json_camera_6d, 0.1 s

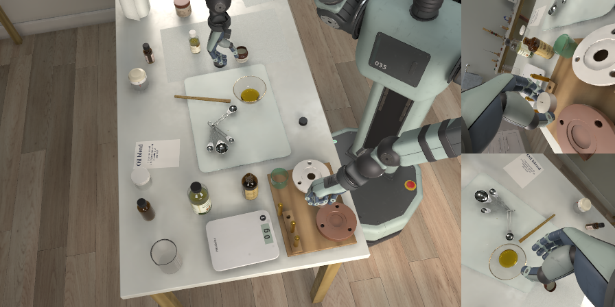R -3 -292 1324, 61 48 63, -79 29 54, 32, tips 13 17 104, 18 61 106, 3 61 105, -10 62 102. L 248 129 1176, 5 67 74, 99 3 -10, 30, tips 13 -18 104, 20 -62 105, 5 -59 105, -8 -35 51. Base. Camera 1196, -7 -51 -86
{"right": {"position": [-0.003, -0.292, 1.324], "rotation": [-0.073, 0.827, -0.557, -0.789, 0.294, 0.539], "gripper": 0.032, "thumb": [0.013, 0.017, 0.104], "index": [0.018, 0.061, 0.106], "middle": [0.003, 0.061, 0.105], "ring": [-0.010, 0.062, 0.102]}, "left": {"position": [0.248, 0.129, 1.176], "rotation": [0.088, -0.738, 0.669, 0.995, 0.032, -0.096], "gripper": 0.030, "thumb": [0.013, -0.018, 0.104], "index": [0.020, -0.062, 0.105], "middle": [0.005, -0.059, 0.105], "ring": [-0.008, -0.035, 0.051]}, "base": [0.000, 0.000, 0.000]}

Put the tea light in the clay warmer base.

{"right": {"position": [-0.003, -0.292, 1.324], "rotation": [-0.073, 0.827, -0.558, -0.790, 0.294, 0.539], "gripper": 0.032, "thumb": [0.013, 0.016, 0.104], "index": [0.018, 0.061, 0.106], "middle": [0.003, 0.061, 0.105], "ring": [-0.010, 0.062, 0.102]}, "left": {"position": [0.285, 0.145, 1.170], "rotation": [-0.059, -0.731, 0.680, 0.994, -0.103, -0.025], "gripper": 0.016, "thumb": [0.013, -0.022, 0.104], "index": [0.020, -0.059, 0.105], "middle": [0.005, -0.057, 0.105], "ring": [-0.008, -0.034, 0.052]}, "base": [0.000, 0.000, 0.000]}
